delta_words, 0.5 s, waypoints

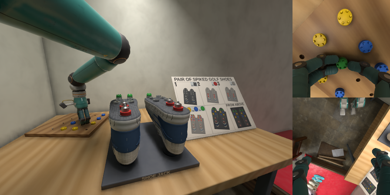R 325 -90 12, 0 100 0, -69 0 72, 126, tips 0 -75 146, 12 74 147, -12 74 147. L -339 239 489, 0 100 -1, -73 1 69, 17, tips 0 21 130, 12 -13 131, -12 -13 131. Base. Head 46 11. Camera 256, 0 19 98, 100 0 0

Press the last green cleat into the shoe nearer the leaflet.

R left 1 tipaway 0 L up 6 cw 1 close 16t500494498i500501499m500503499 B500500500
